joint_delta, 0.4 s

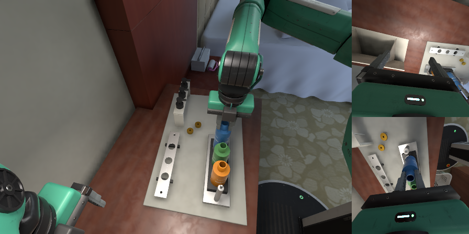R joints 97 38 -92 125 -84 89 -5, 440 -111 968, 0 0 -100, -100 -3 0, 24. L joints 96 40 -80 84 93 -104 45, 662 252 1062, 0 0 -100, 0 -100 0, 110. Torso joints 586. Camera 472 227 1414, 22 -59 -78, -96 -26 -7

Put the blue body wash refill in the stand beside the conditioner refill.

R497500498500496498500476
